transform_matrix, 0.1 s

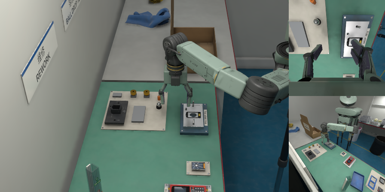R 647 -48 90, 0 0 -100, -98 21 0, 85. Base. Camera 892 1244 1059, -8 -81 -58, -99 13 -4
matrix: -0.205 -0.979 -0.004 0.647 -0.979 0.205 -0.002 -0.048 0.002 0.003 -1.000 0.090; gripper: 0.085
base: 0.000 0.000 0.000

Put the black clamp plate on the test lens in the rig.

matrix: -0.206 -0.979 0.004 0.706 -0.979 0.206 0.000 -0.066 0.000 -0.004 -1.000 0.088; gripper: 0.088
